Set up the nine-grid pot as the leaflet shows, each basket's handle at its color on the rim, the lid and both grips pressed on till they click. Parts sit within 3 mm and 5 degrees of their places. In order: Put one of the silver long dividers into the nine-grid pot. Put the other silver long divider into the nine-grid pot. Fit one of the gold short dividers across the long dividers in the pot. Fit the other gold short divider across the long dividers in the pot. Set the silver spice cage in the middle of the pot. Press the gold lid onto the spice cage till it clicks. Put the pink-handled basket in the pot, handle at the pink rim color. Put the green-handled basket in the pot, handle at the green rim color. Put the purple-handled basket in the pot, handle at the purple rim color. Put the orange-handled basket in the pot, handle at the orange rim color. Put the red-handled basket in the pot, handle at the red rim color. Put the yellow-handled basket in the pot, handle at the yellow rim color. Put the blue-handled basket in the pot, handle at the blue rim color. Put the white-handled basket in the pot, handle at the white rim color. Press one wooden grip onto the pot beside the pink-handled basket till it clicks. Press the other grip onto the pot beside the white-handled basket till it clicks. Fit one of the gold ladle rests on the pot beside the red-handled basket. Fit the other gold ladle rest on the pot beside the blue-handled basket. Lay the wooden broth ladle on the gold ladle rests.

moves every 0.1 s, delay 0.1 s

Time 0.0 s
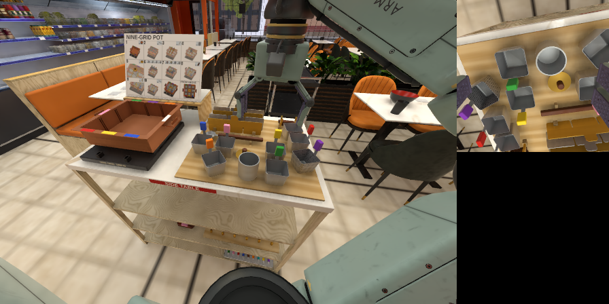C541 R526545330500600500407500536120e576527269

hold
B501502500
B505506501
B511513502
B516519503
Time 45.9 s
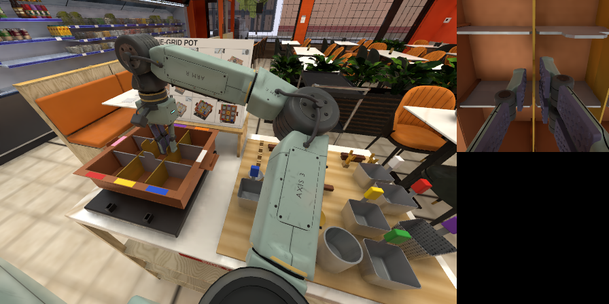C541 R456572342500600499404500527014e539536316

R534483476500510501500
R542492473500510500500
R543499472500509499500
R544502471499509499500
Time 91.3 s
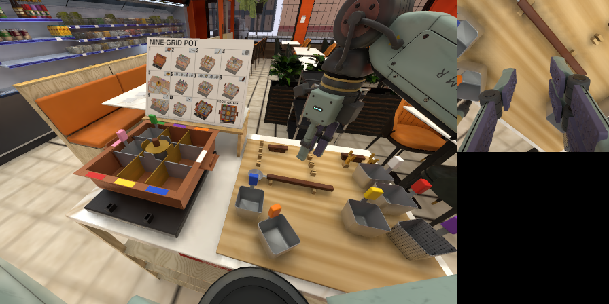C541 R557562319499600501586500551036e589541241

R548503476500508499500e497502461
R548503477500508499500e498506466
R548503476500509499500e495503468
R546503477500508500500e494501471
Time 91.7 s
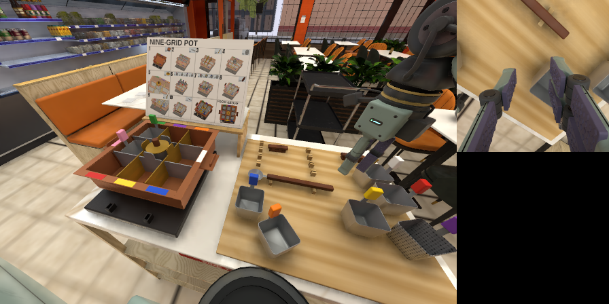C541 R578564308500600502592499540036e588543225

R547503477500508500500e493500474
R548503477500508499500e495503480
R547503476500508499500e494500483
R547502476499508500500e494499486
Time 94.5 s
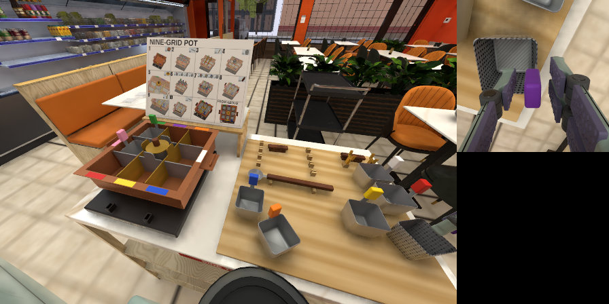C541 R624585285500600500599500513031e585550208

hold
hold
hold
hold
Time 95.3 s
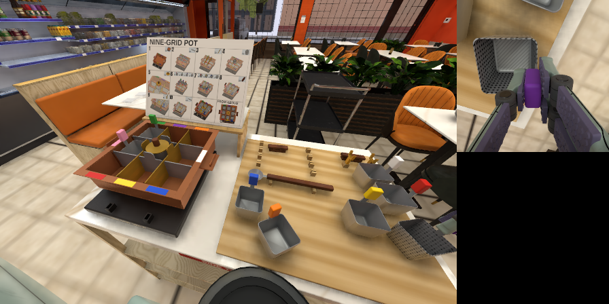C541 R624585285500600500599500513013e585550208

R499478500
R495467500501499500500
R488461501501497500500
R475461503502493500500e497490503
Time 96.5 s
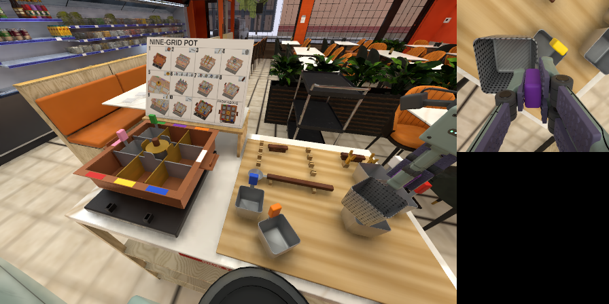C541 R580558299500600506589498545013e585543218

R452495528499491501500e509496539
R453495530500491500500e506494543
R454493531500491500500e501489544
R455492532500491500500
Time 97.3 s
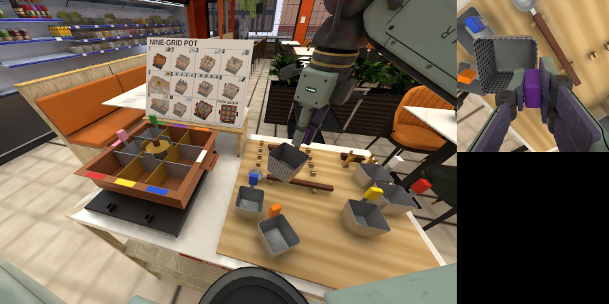C541 R540552326501600503573497568013e583532256

R455494531500491500500
R455495531500491499500e477489544
R454496532500491499500e476496549
R455497531501492500500e475501549
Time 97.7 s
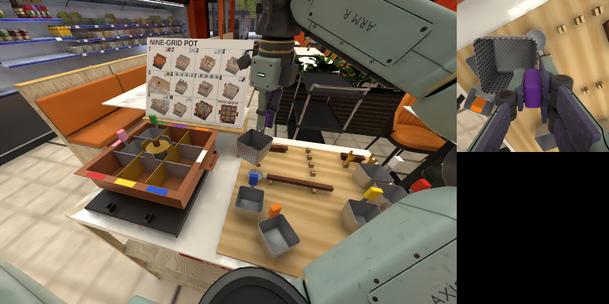C541 R519550340501600502563497577013e573527277

R455497531501492500500e472502547
R456497532502491499500e469502544
R456498534503491499500e466503542
R456499534503492499500e463504539
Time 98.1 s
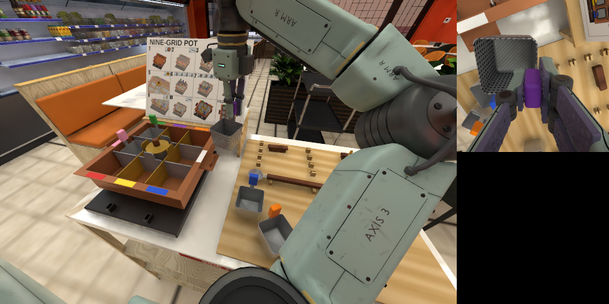C541 R499549354502600504552495585013e558528297

R457500534503492499500e460503534
R455500534503491499500e457503531
R455500532502491500500e455503527
R454501528501491500500e452503524
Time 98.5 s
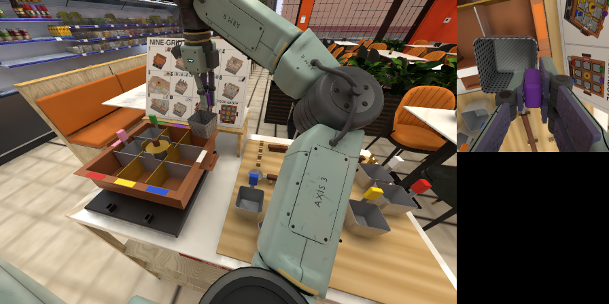C541 R479548368503600507541493591013e539529311

R451503524500491500500
R449506517498491501500
R452510509496491501500
R465515503496494501500
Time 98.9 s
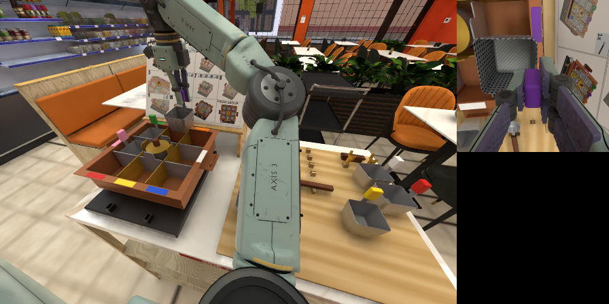C541 R457551375501600503528497596013e516531319

R480518500497497501500
R492513500498498501500
R498505500499499501500
hold
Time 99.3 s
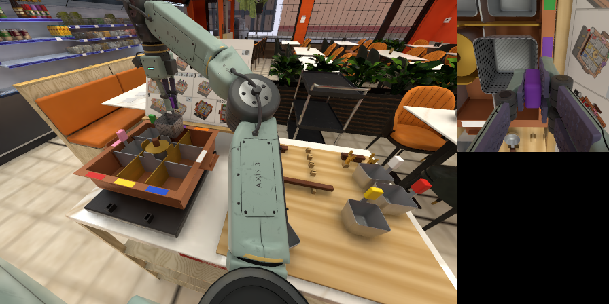C541 R452556375500600500525500597013e512534321

hold
hold
hold
R501509500
R501521500
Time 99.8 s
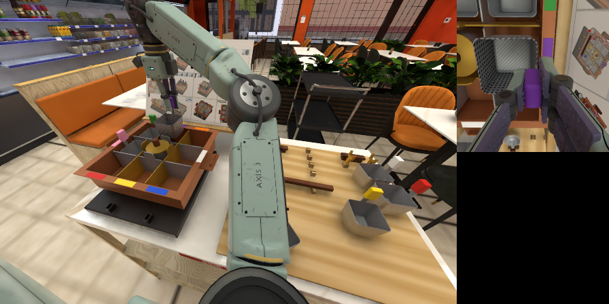C541 R452556375500600500525500597013e514535322

R501531501
R500534501
R500528500
R500520499
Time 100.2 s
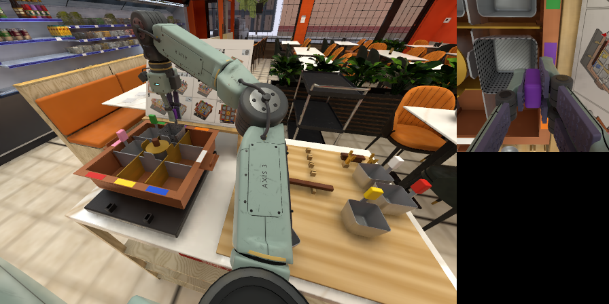C541 R452570375500600500525500597013e520540324

R500513499
R500508500500500500511
hold
R500501500
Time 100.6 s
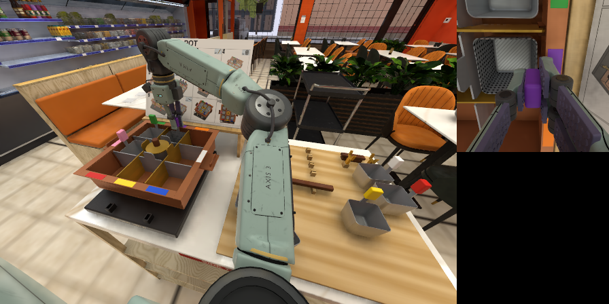C541 R452575375500600500525500597016e521542325

hold
hold
hold
R500490500
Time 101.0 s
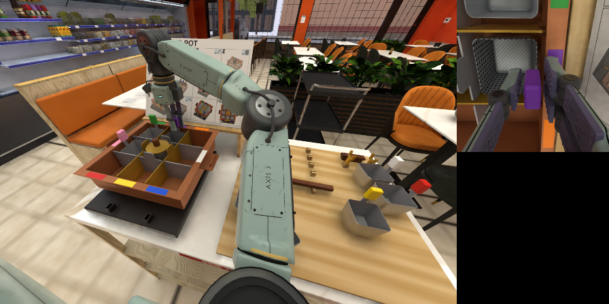C541 R452575375500600500525500597024e521542325

R500479500
R501471498
R506470495500499500512
R518474483500495500500
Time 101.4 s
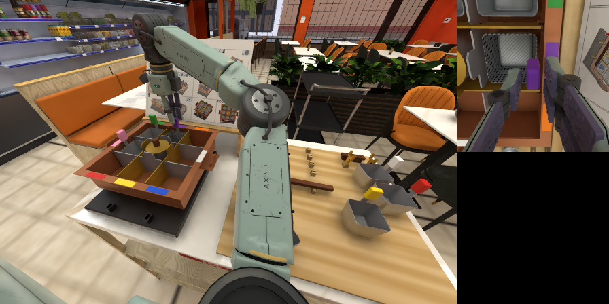C541 R453564374500600500524500597025e519537323

R531482471501492500500
R537491464500491500500
R537499462499491500500
R537503460499491499500
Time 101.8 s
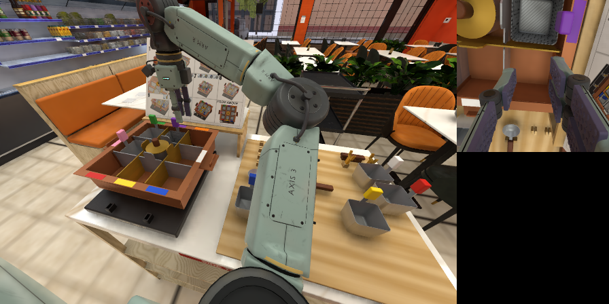C541 R468559360499600501511499599036e538535316

R537504460499492499500
R538504459499492500500
R537504460498492500500
R537504460498491500500
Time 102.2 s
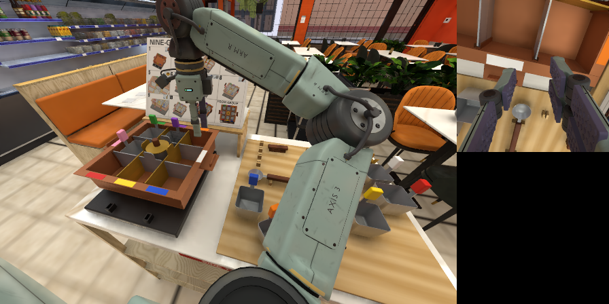C541 R484560342500600501499499600036e558538306

R536504460499491499500
R537504459499492499500e537505465
R537504460499492500500e535503459
R538504459499491500500e534503453
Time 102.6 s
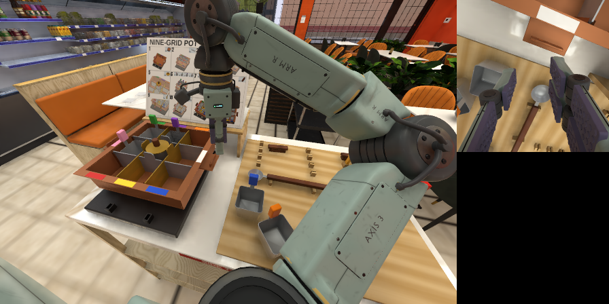C541 R500562325500600502486498599036e574541292

R538505460498491499500e531501448
R537505459498492499500e528503445
R536505460499492500500e525505440
R537506460499491500500e521504431
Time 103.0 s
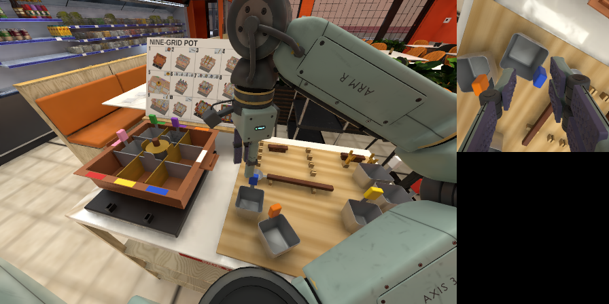C541 R516564307500600501474499596036e587543268

R535506461499492500500e514503429
R526508470499494500500e507504443
R518510480499496500500e503504458
R509507491e500502481
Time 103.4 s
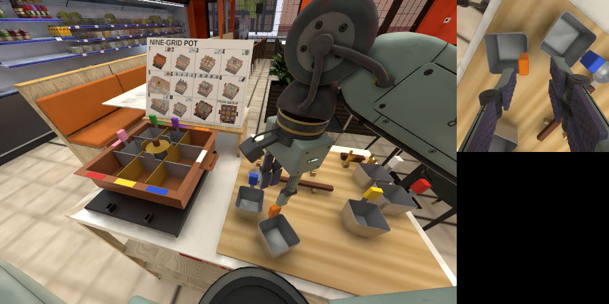C541 R528567294499600501465499594036e591545242

R503503497499499499500e500500495
R500501500e499498501
Re500499500
hold
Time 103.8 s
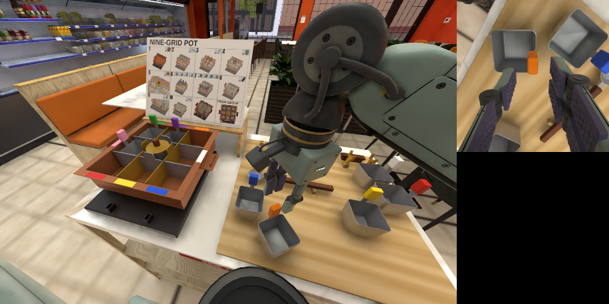C541 R528568294500600500464500593036e591545241

hold
R500508500e499498490
R500517500e498497483
R500523500e500502486
R500526500
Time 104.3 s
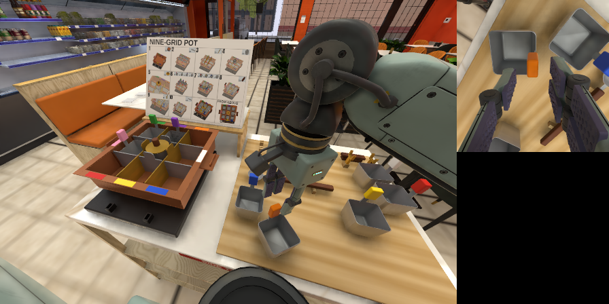C541 R528573294501600500464500593036e590545236

R500525500
R500522500
R500516500
R500511500
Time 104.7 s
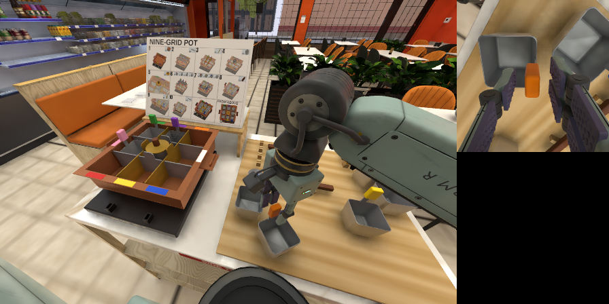C541 R528583294500600500464500593036e592549236

R500505500
hold
hold
R500500500500501500464
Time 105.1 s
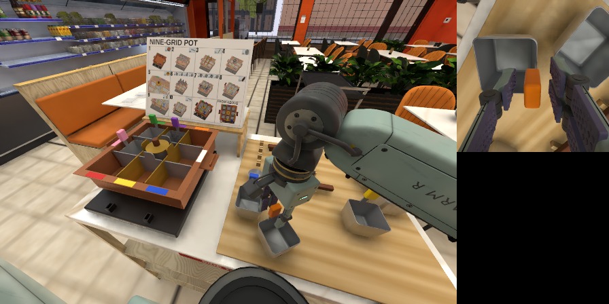C541 R528585294500600500464500593036e593550236

hold
hold
hold
hold
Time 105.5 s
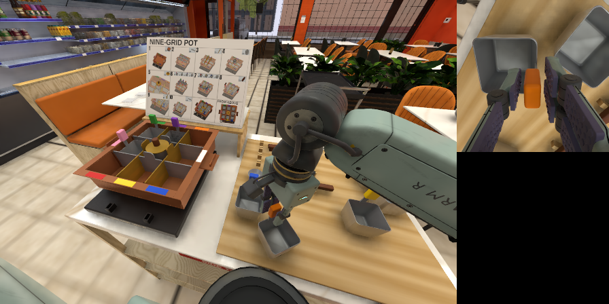C541 R528585294500600500465500594017e592550236

hold
hold
hold
hold
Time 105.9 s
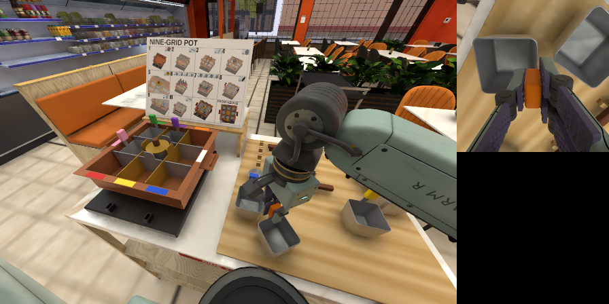C541 R528585294500600500465500594013e592550236

hold
R500490500
R500479500
R496469502499501500500e493480505
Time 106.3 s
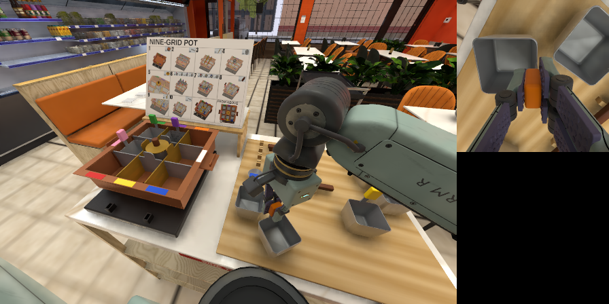C541 R528581294500600500465500594013e592548236

R491464504498503500500e488470508
R481462512497506500500e483462519
R472465520497509500500e482466537
R467473527498510501500e484476550
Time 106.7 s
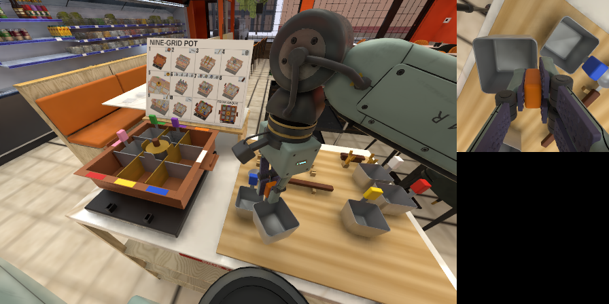C541 R521565299500600496473504596013e585534245

R466479533499510501500e485487558
R466483537501510501500e484496563
R467485540501510501500e481497558
R470486542501510501500e477496553
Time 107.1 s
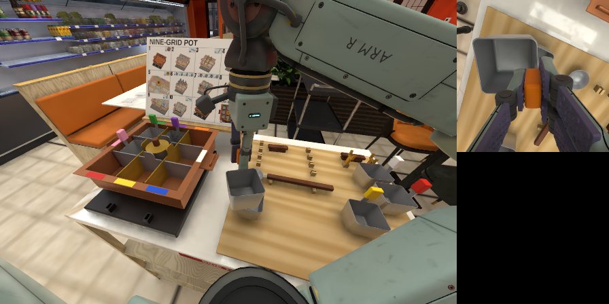C541 R506557314498600495488504599013e577529271

R471487543501510500500e474498550
R473491544502509499500e472501547
R474493546502509499500e470505546
R474496547502509500500e468502539
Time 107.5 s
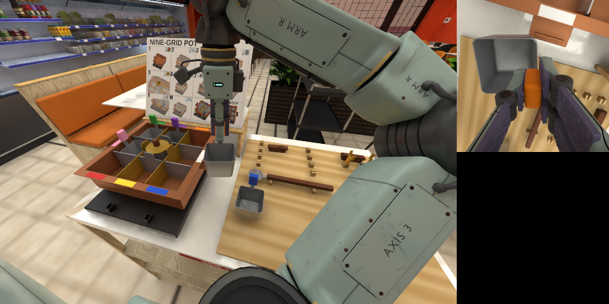C541 R494552333499600497502503600013e564529293

R474498547502509500500e466496530
R473498548502509499500e463495528
R474499547502509499500e462499528
R476503547502509500500e463503526
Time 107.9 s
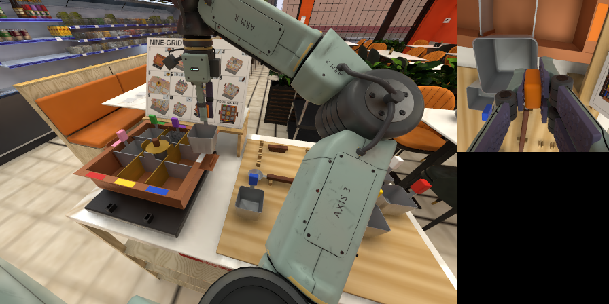C541 R482551354500600498516502599013e548528306

R479507546502508500500
R485511534502506499500
R492514521
R497510511
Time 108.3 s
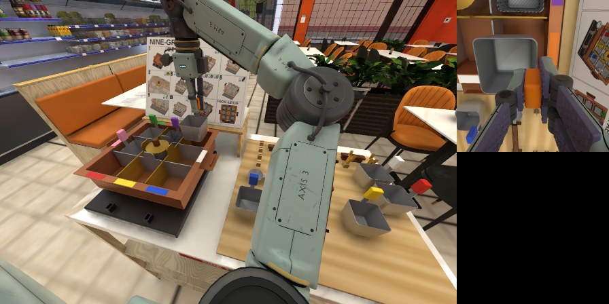C541 R475555369500600499525501597013e536530314

R500504504501501500500
hold
R500500499500500500500
hold
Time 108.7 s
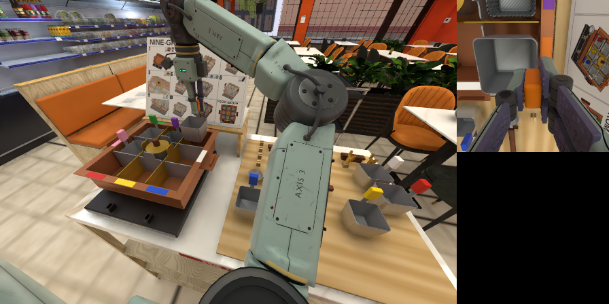C541 R475556369500600500525500597013e536530314

R500500500
R500505500
R500515500
R500525500
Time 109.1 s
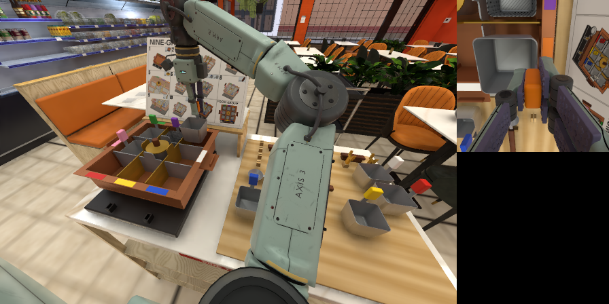C541 R474559369500600500525500597013e537532314

R500533500
R500532500
R500525500
R501516499
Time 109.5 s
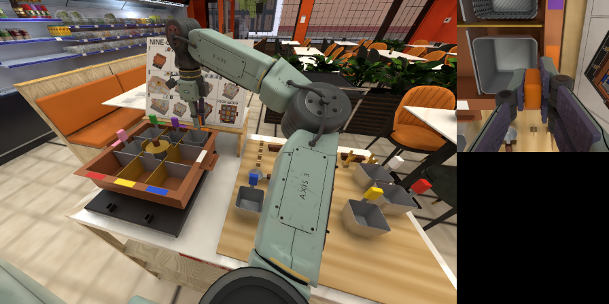C541 R474572369500600500525500597013e542537315

R500510499
R500506500500500500511
hold
hold
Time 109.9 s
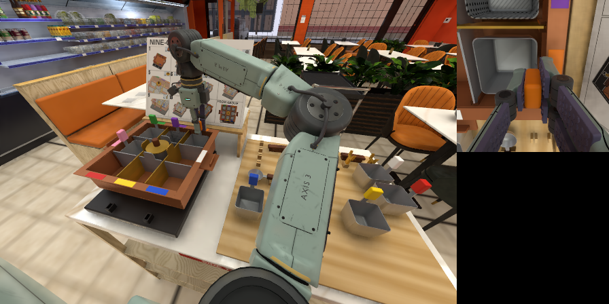C541 R475575369500600500525500597018e543538316

hold
hold
R500500500
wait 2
R500491500
R500480500
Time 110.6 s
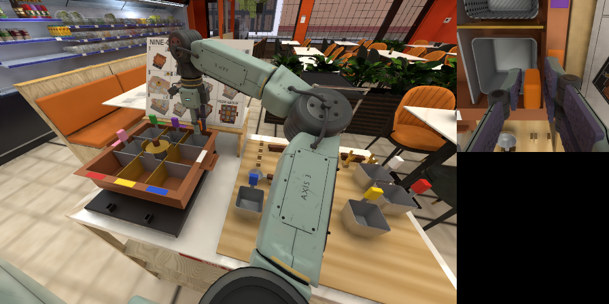C541 R475575369500600500525500597024e543538316

R501472499
R506471497500502500512
R521474493500507500500
R537478488501512500500
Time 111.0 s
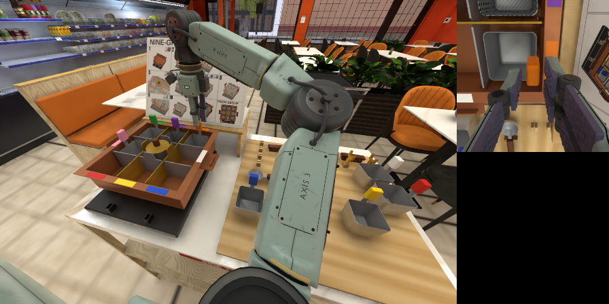C541 R477563368500600500528500596027e543533312

R547486484501515500500
R547493482500514500500
R548498482499514500500
R550501481499514500500
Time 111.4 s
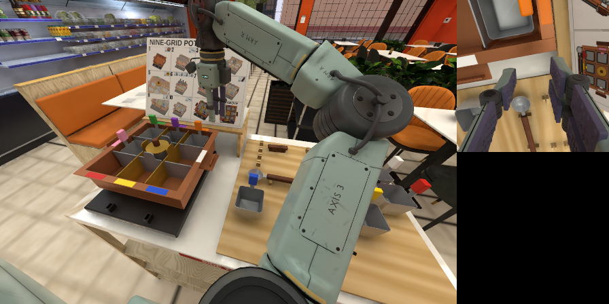C541 R497557361500600502547499588036e558530299

R548502481499514500500
R549503481499514500500
R549503481499514500500
R548503482499513500500
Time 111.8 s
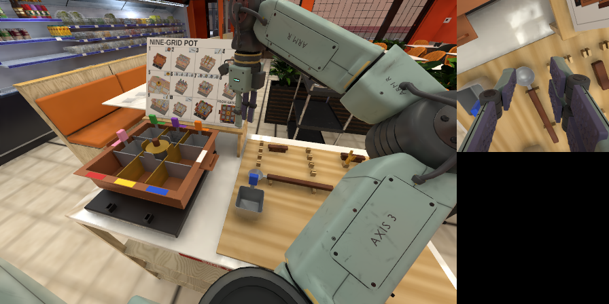C541 R518558353500600501565499576036e572532285

R548503482499513499500
R548503482499513499500
R549503481499514500500
R549503481500514500500
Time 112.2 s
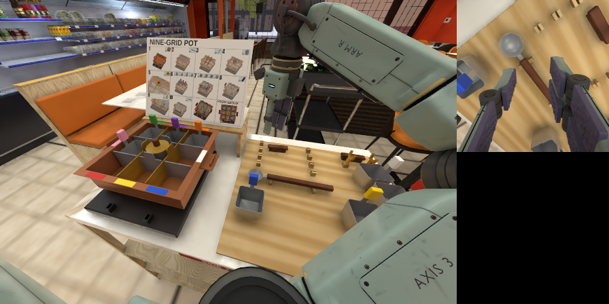C541 R540560345500600500579500561036e581535270

R549503482500513500500
R548502482499513499500
R547503482499513499500
R547503482500513500500
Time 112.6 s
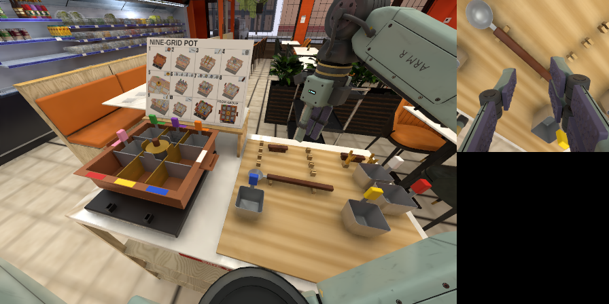C541 R561561336500600500590500543036e586538256

R549503482500514500500
R549503481500514500500
R548504481500513499500
R548504482499513499500
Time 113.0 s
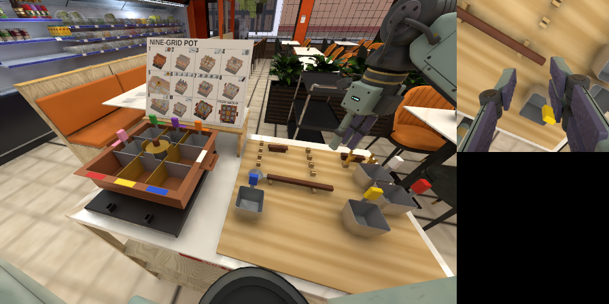C541 R583562328499600501597501524036e589541246

R549503482499514500500
R548503482500514500500
R548504481500513499500
R549504481500513499500
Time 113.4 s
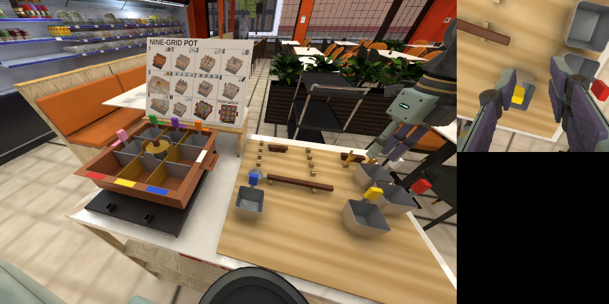C541 R605564320499600500600501503036e590543240

R547504483500513499500
R545506483500513499500
R535508487500510499500
R523509491500507499500
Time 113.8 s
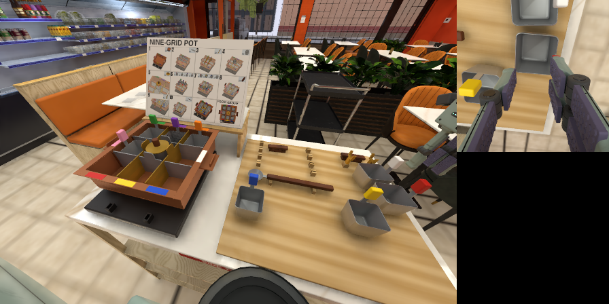C541 R625566312499600500599501483036e590544238

R511506497
hold
hold
hold
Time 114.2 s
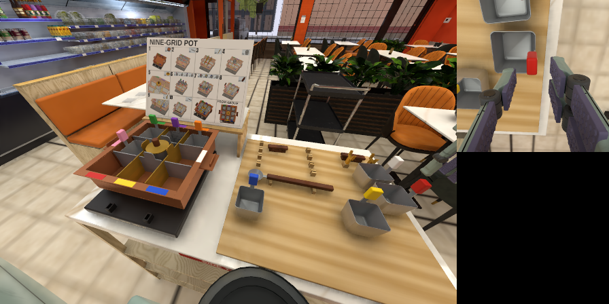C541 R629568311500600500598500479036e591545238

hold
hold
R500508499
R500517499
